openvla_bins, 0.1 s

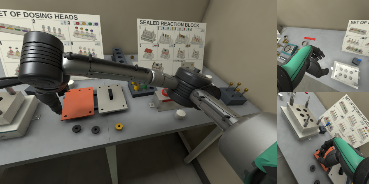R -244 45 352, -11 73 67, -67 -55 49, 19, tips 15 29 124, 23 64 125, 6 64 125, -10 43 56, -22 42 50. L -567 -145 155, 25 64 73, 82 26 -51, 44, tips 15 -17 124, 21 -76 125, 4 -76 125, -12 -76 122, -28 -78 110. Base. Head -26 30. Camera 390, 10 -74 -67

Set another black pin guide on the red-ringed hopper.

145 123 132 127 128 128 12 128 128 128 128 128 128 128 128 128 128 128 128 128 128 128 128 128 128 128 128 128 116 128 128 128 128 128 128 128 128 128 128 128 128 128 128 128 128 128 128 128 128
